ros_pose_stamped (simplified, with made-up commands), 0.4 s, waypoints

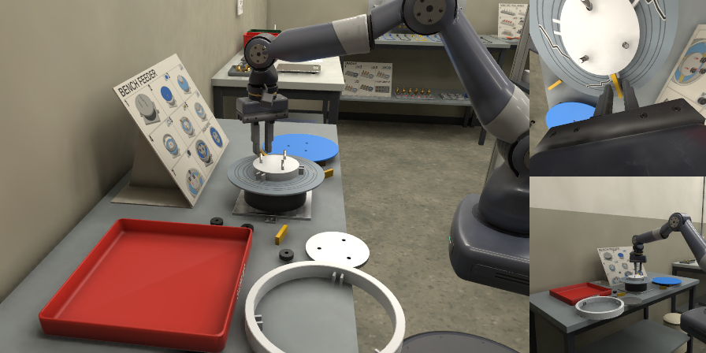R 622 122 102, -1 0 -100, 67 75 0, 20. Camera 216 1001 479, 37 -83 -42, -91 -42 1
pose: {position: {x: 0.6217, y: 0.1224, z: 0.1016}, orientation: {x: -0.357, y: -0.934, z: 0.001, w: 0.003}}
gripper: {position: 0.0198}

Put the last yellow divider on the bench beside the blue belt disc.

pose: {position: {x: 0.6213, y: 0.1227, z: 0.0887}, orientation: {x: -0.357, y: -0.934, z: 0.001, w: 0.002}}
